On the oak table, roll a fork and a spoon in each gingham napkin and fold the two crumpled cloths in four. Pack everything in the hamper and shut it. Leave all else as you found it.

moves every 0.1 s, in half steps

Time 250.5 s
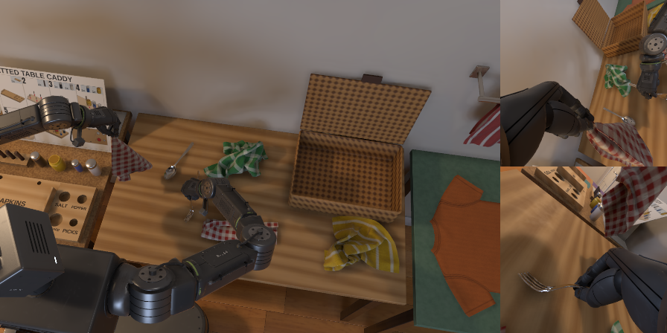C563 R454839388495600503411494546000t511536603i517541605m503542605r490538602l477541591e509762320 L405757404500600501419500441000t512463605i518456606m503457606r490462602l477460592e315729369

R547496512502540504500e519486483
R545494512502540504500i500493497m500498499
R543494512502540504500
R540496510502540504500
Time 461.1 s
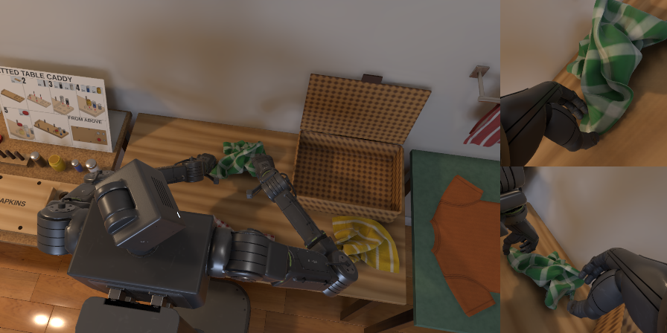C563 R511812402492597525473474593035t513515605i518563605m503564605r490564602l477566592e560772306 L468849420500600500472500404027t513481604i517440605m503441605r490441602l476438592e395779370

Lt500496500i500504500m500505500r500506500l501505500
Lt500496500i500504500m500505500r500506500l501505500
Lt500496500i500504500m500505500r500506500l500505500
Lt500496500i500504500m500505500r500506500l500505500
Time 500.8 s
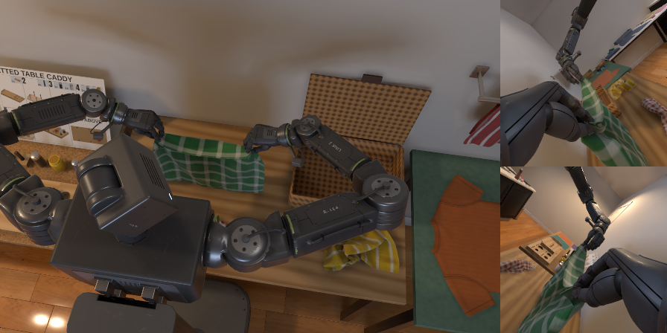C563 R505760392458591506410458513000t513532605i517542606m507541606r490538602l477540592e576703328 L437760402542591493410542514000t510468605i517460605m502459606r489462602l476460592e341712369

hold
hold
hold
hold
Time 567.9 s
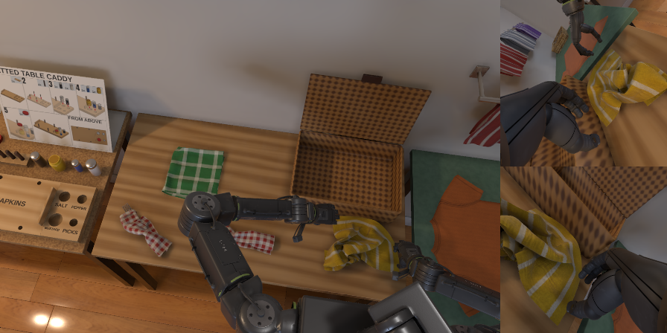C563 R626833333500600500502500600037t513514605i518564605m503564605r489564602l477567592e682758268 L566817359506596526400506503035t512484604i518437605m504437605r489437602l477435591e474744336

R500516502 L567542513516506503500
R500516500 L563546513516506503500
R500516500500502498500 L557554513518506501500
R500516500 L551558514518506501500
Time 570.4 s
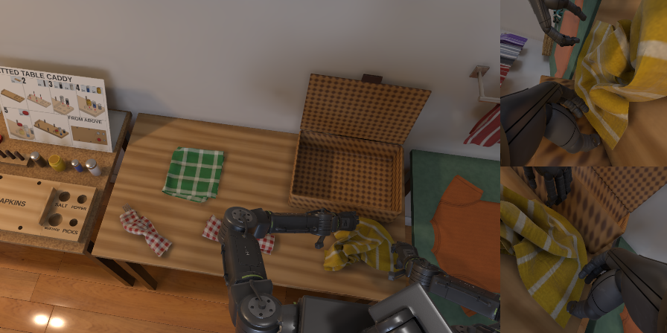C563 R627840334500600500504500600037t513514605i518564605m503564605r489564602l477567592e680762269 L586841366507588547401502511035t512484604i518437605m504437605r489437602l477435591e496766335

R498514498 L500520500
R498516498 L500522500
R500516498 L500524500
R500516498 L500524500
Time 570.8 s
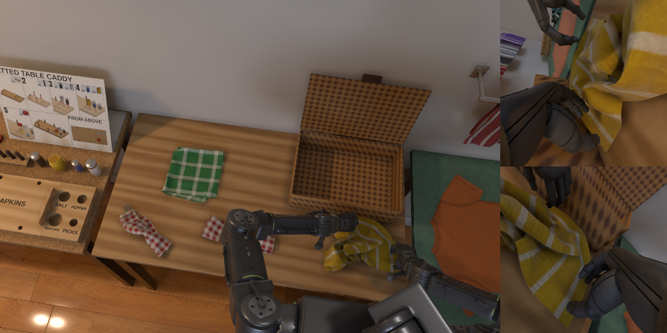C563 R627843334500600500504500600037t513514605i518564605m503564605r489564602l477567592e679764270 L587844366507588547401502511035t512484604i518437605m504437605r489437602l477435591e498768334

R500516498 L500524500
R498516498 L500522498
R498514498 L500520498
R498512498 L500516498
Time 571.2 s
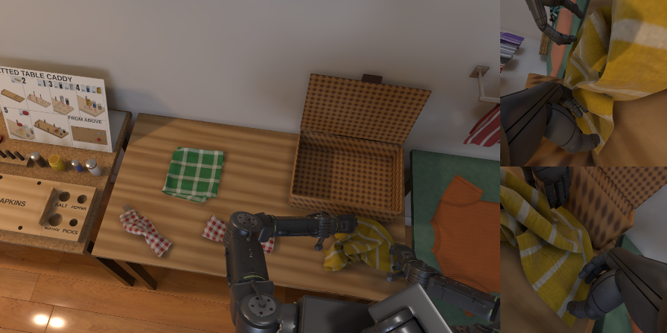C563 R627846334500600500504500600037t513514605i518564605m503564605r489564602l477567592e678765270 L587848366507588547401502511035t512484604i518437605m504437605r489437602l477435591e500770333

R498508498 L498514498
hold
hold
R498500500 Li500499501
hold
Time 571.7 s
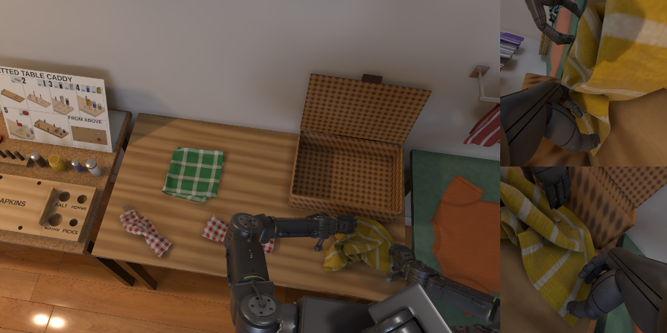C563 R627847334500600500504500600037t513514605i518564605m503564605r489564602l477567592e678766270 L587849366507588547401502511035t512485604i517437605m504437605r489437602l477435591e500771332

hold
hold
L496502498494500502500
R500500498 L494502498490500502500
R500502498 L490502496484500503500
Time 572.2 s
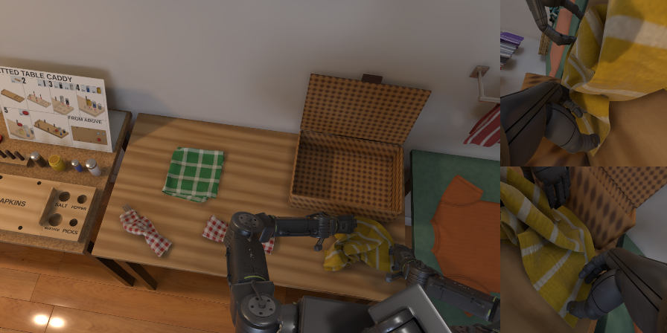C563 R627847334500600500504500600037t513514605i518564605m503564605r489564602l477567592e678766270 L587849366507589545401502511035t512485604i517437605m504437605r489437602l477435591e501770333

R500504498 L488502495478500503500i501499500
R498504498 L486502493476498505500
R498504498 L486502493474498505500i502501500e546426542
R498504498 L484502491474498505500
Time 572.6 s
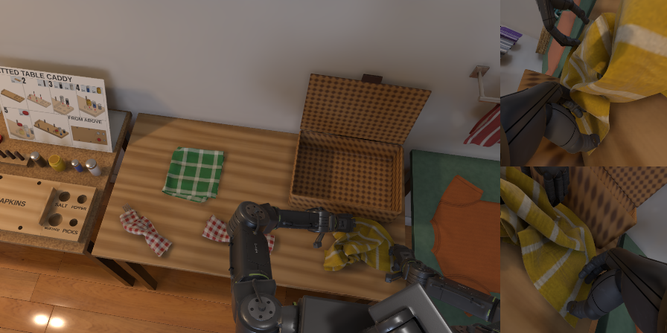C563 R627847334500600500504500600037t513514605i518564605m503564605r489564602l477567592e678766270 L585849365506594534401502511036t512484604i517435605m504437605r489437602l477435591e504762338

R498504498 L484502493474500505500
R498506500 L482502495474498505500i502503500
R498506500 L480502499474498505500e585424520
L478502499474498505500e558454509
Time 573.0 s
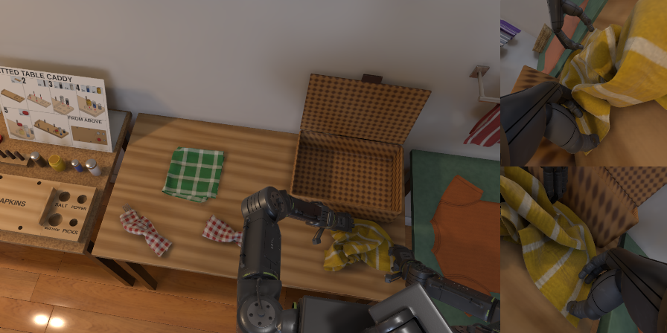C563 R627849334500600500504500600037t513514605i518564605m503564605r489564602l477567592e677767270 L584849364505598521401503510036t512484604i518435605m504437605r489437602l477435591e515749343

R498504498 L478502497474500507500i501504500e532480503
R496504498 L480502493474500507500e514492499
L482502493476500507500t501501501e506500498
R498502498 L486502493480498505500
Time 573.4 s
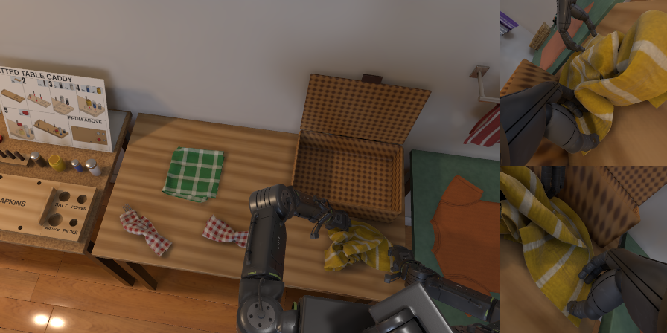C563 R627849334500600500504500600037t513514605i518564605m503564605r489564602l477567592e677767270 L581849363502600507400501510034t512484604i519437605m504437605r489437602l477435591e519746344

R500502498 L488502495484500505500t502502501
Lt502502500
Li499500499
hold
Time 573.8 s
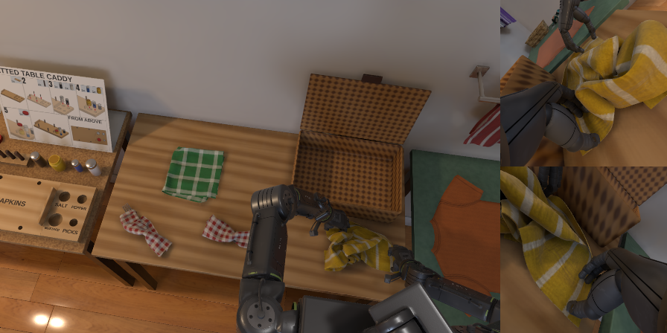C563 R627849334500600500504500600036t513515605i518564605m504564605r489564602l477567592e677767270 L580849362500600501400500509034t513484605i519438605m504437605r489437602l477435591e520746344

Rm500501501 Lt501502500
Li500499500
Lt501502500
Rt500506500i500495500m500495500r500494500l500497500 Lt500496500i500503501m500505500r500505500l500506500
R498502500t500505500
Rt500505500m500495500 Lr500505500l500506500
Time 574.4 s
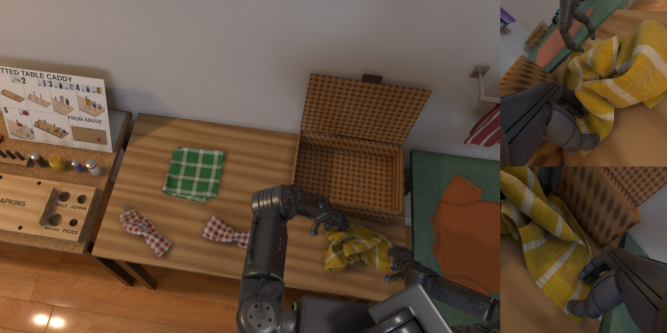C563 R627849334500600500504500600031t513517605i518560605m504561605r489560602l477564592e677767270 L580849362500600501400500509031t513483604i518439605m504440605r489440602l477439591e520746344

Rt500505500i500496500m500495500r500494500l500497500 Lt500495500i500505500m500505500r500505500l500505500
Rt500505500i500496500m500495500r500494500 Li500506500m500505500r500505500l500505500
Rt500505500i500496500m500495500r500494500l500497500 Lt500496500i500506500m500505500r500505500l500505500
Rt500506500i500496500m500495500r500494500l500496500 Lt500495500i500506500m500505500r500505500l500505500
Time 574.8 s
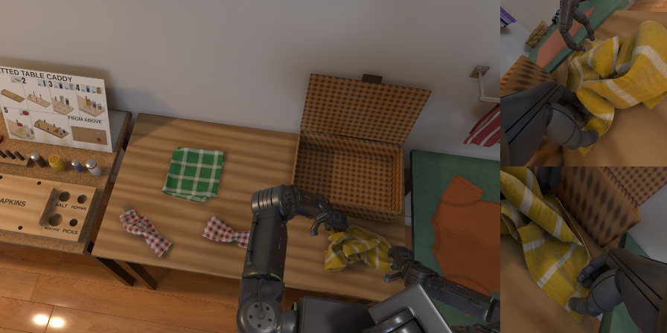C563 R627849334500600500504500600023t512520605i518556605m504555605r489554602l477562592e677767270 L580849362500600500400500509022t513479605i518444606m504445605r489446602l476445591e520746344

Rt500506500i500496500m500495500r500494500 Lt500495500i500507500m500505500r500505500l500505500
Rt500506500i500496500m500495500r500494500l500495500 Lt500495500i500507500m500505500r500505500l500505500
Rt500507499i500495500m500495500r500494500l500495500 Lt500495500i500507499m500505500r500505500l501505500
Rt500507499i500495500m500495500r500494500l500494500 L498504498t500495500i500507499m500505500r500505500l501505500
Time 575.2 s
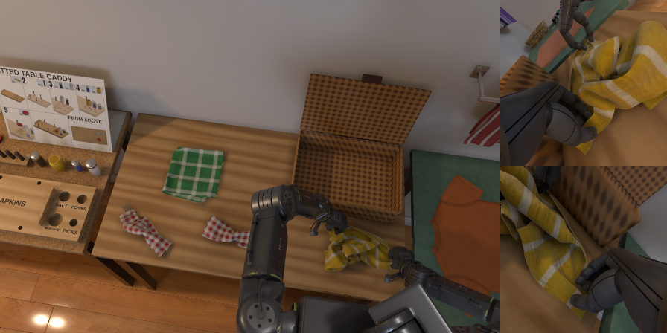C563 R627849334500600500504500600013t512525605i518551605m504550605r489547603l477556592e677767270 L580849362500600500400500509010t513474605i518451606m504451605r489451602l476451592e520746344

Rt500507499i500495500m500495500r500494499l500494499 Lt500495500i500507500m500505500r500505500l500505500
Ri500495500m500495500r500493499l500494499 Lt499494500m500505500r500506500l500505500
Rt501504500i500495500m500495500l500494500 Lt500494500i500506499m500505500r500506500l500505500
Rt501505500i500494500m500494500 Lt500493500i500506499m500505500r500506500l500505500
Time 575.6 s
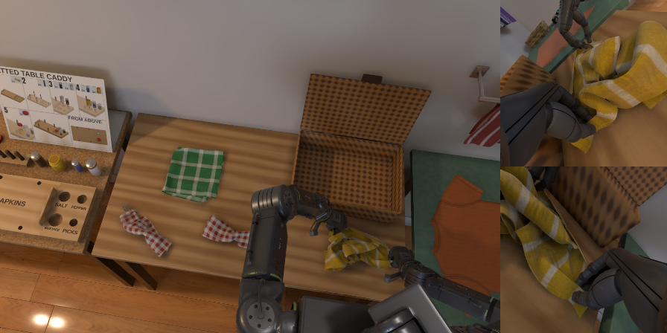C563 R627849335500600500504500600004t512529605i518546606m504545606r489540602l476549592e677767270 L580849362500600500400500509001t513470605i518457606m504456606r489458603l477457592e520746344

Rt500506500i500494499m500499500l501495500 Lt500497499m500506499
Rt500503499i500493498m500500499l501494500 Lt501485495i499507497m500504497
Rt500510497i499495498m500496498l501493500 Lt502475490i498512495m500507496
Rt502519493i499490496m500493497 Lt503467485i497516493m501508495
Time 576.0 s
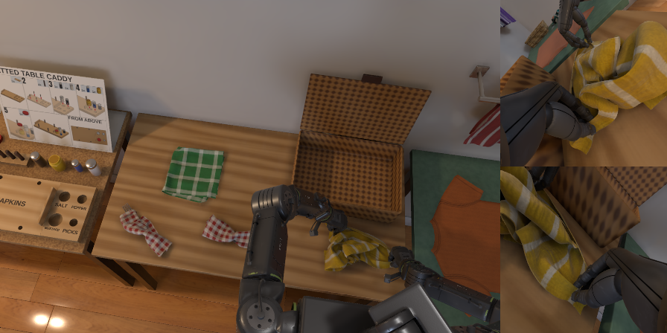C563 R627849334500600500504500600001t512530605i518543606m503544606r489538602l477542592e677767270 L580849362500600501400500509000t513470606i520458605m503458606r489462603l476460592e520746344

Rt503528488i498486494m501490496
Rt504530486i498485493 Lm501510495e494510498
hold
L500504500t505468485i498516492
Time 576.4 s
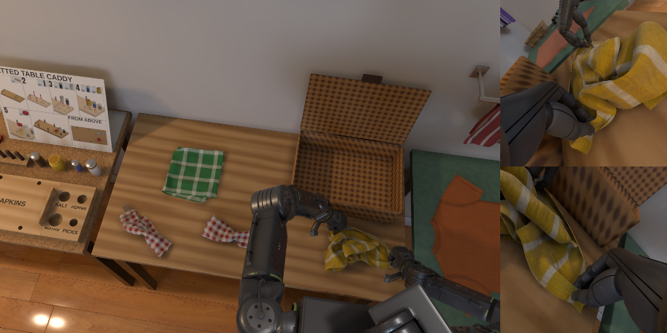C563 R627849334500600500504500600000t513530605i519542606m505543606r489538602l477539592e677767270 L580849362500600501400500510000t511470606i518459605m501458606r489462603l476460592e519746344

Li498516492
R498502502 Le496514498
hold
L500504498
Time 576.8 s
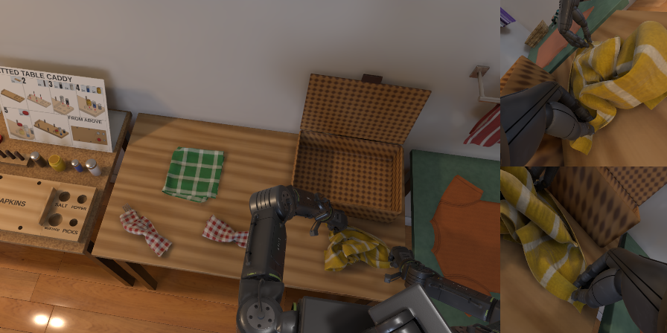C563 R627849334500600500504500600000t513530605i519542606m505543606r489538602l477539592e677767270 L580849362500600501400500509000t511469605i518458605m501458606r489462603l476460592e519747344

hold
hold
R500502502 L500504498e496512498
Le492512496
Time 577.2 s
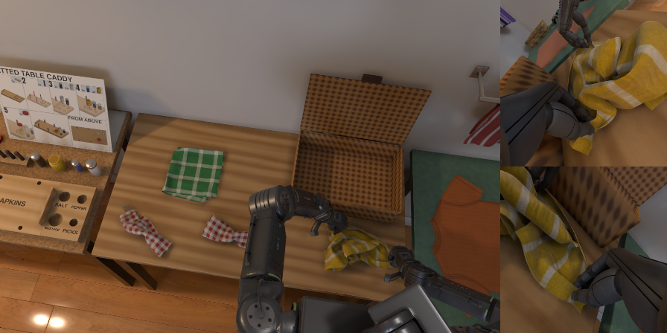C563 R627849335500600500504500600000t513530605i519542606m505543606r489538602l477539592e677767270 L580849362500600501400500510000t511469605i518458605m501458606r489462603l476460592e518747344

L500504498
hold
hold
R500504502
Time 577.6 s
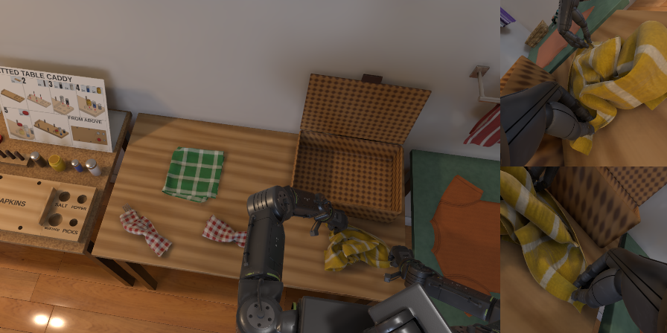C563 R627849335500600500504500600000t513530605i519542606m505543606r489538602l477539592e677767270 L580849362500600501400500509000t511469605i518458605m501458606r489462603l476460592e517748343

L500504498
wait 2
R498490502500494500500 L500492498e488498501
R496474502500486500500 L498480498
R492454504500478500500 L496464498
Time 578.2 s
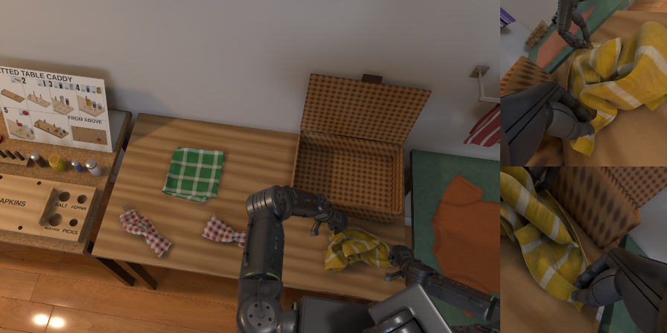C563 R627848336500600500502500600000t513530605i519542605m505543606r489538602l477539592e677766271 L580849362500600500400500510000t511469605i518458605m501458606r489462603l476460592e516748344

R488438505500472500500e524454509 L492450496
R488430507500468500500 L490442496e472454511
R488428509500466500500 L490440494e476454511
R489430513502466502500 L488440497500500498500
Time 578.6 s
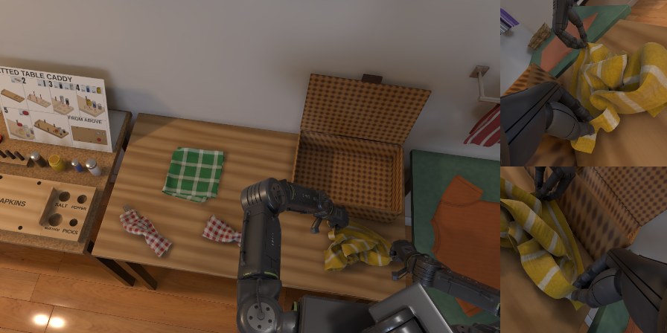C563 R625838337501600500485500599000t513530605i519542605m505543606r489538602l477539592e681759272 L579840362500600501400500509000t511469605i518458605m501458606r489462603l476460592e513740346

R489432517506464504500 L486440497500500496500
R487434517506462504500 L482440499502502494500
R489436519508462504500 L480440497504502492500
R487436521508460504500 L478442497506504490500
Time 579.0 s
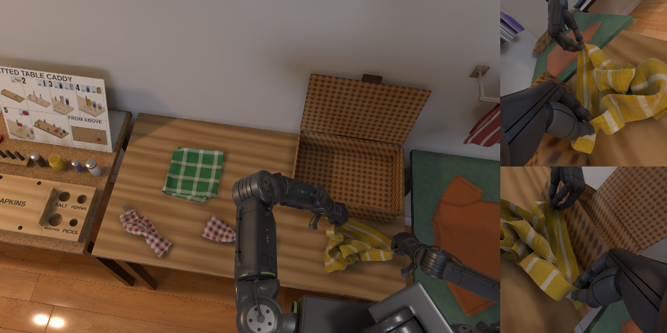C563 R624828340499600503465497594000t513530605i519542605m505543606r489538602l477539592e684752272 L577831362502600502401502510000t511469605i518458605m501458606r489462603l476460592e507733347

R489438521508460506500 L476444497508504490500
R487438523508460506500 L476444497507504488500
R489440523508462506500 L474444497507504488500
R489438523508462506500 L474444495505504488500
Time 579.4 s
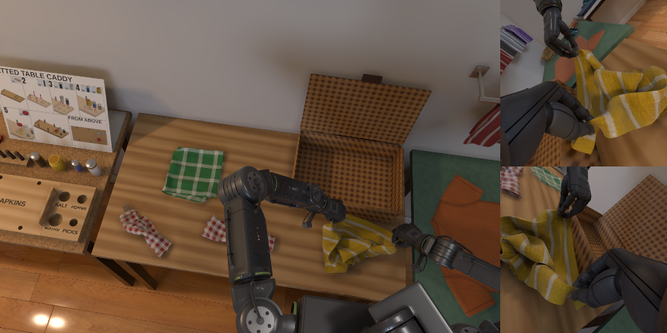C563 R622818343495600506446492584000t513531605i519542605m505543606r489538602l477539592e686745274 L574822362509599506401508512000t511469605i518458606m501458606r489462603l476460592e499727346

R489438523508462504500m499491495 L474444497506504490500
R489438521508462506500 L474444497506504490500
R489442519510462506500 L476444497508504490500
R489444517512462507500 L476444497505504488500
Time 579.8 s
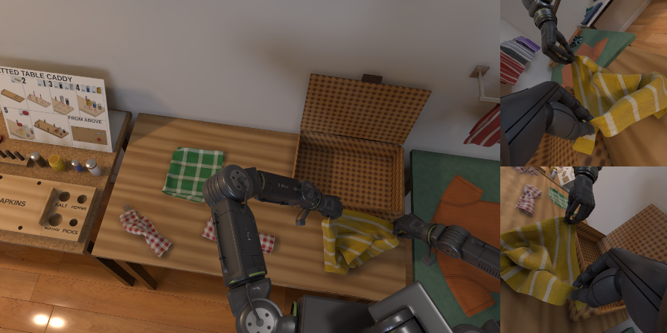C563 R620809347491599509430487570000t513531605i519542606m504542606r489538602l477539592e686739276 L570813362515599509402513515000t511469605i518458606m501458606r489462603l476460592e490723344

R489448515514464507500 L476444499505504488500
R491450514516464509500 L476444499503504486500
R489452513518466509500 L478444501503504484500
R491452512519466511500 L478442501503502482500
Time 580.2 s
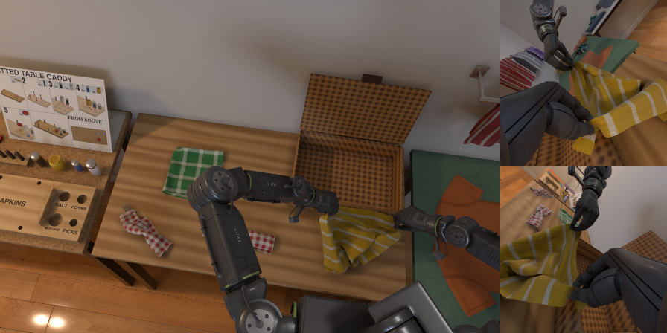C563 R619801350484598515418478554000t513531605i519542606m504542605r489538602l477539592e687736277 L567804362522597511404520517000t511469605i518458606m501458606r489462603l476460592e481720341

R489452513519466511500e498504504 L478444503503502482500
R491452512517464511500 L478442503503502482500
R489450513519464511500 L480444503501504482500
R491452512519464511500 L480444503501504482500
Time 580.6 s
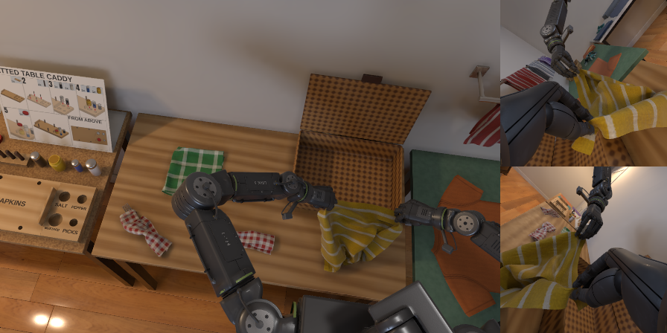C563 R617793353475595521411469535000t513532605i519542606m504541605r489538602l477539592e686737277 L564795363532594513406529519000t511469605i518458606m501458606r489462603l476460592e472720337

R489452513519464511500 L480444503501504482500
R491454512516468509500 L480446503501502484500
R490458510514470509500 L482450503501502486500
R492464508512476507500 L486458503501502488500
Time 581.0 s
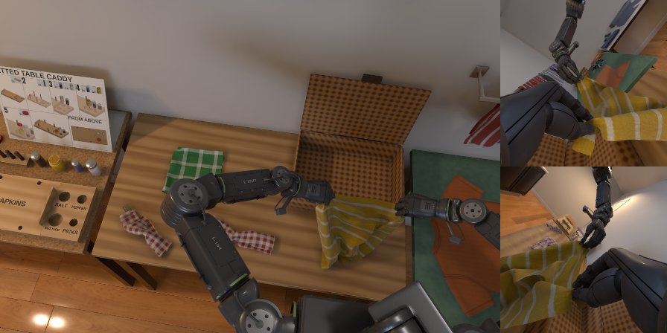C563 R616786355466591524409462515000t513532605i519542605m504541605r489538602l477539592e686739279 L562786364540591513409537520000t511469605i518457606m501458606r489462603l476460592e466721333

R494472506510480506500 L488468501502502490500
R496482504508486504500 L492480500
hold
hold
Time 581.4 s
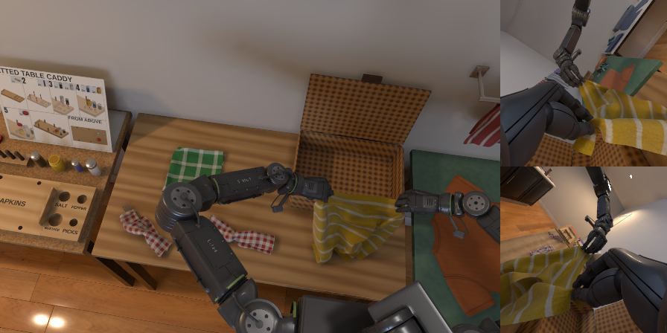C563 R615782356461589525409459504000t513532605i519542605m504541605r489538602l477539592e685740281 L560782364544589513411541522000t511469605i518457606m501458606r489462603l476460592e463721331

R500498498500500500500
L500498498
hold
hold
hold
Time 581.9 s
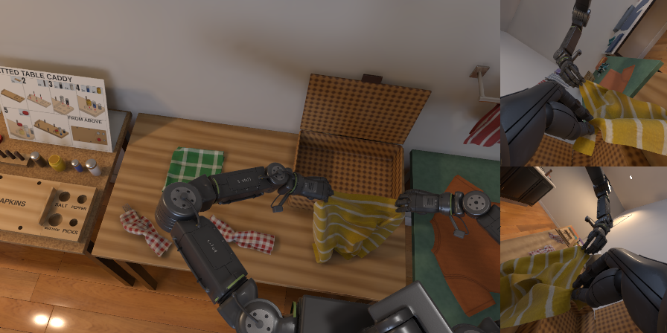C563 R615782356461589525409459504000t513532605i519542605m504541605r489538602l477539592e685740281 L560782364544589513411541521000t511469605i518457606m501458606r489462603l476460592e463721331

L500498496
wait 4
L500498498
R498492498e498490504 L500490498e500498502
R498478498e498476504 L500476498e500484502
R498460498e500458504 L498458498e500464500
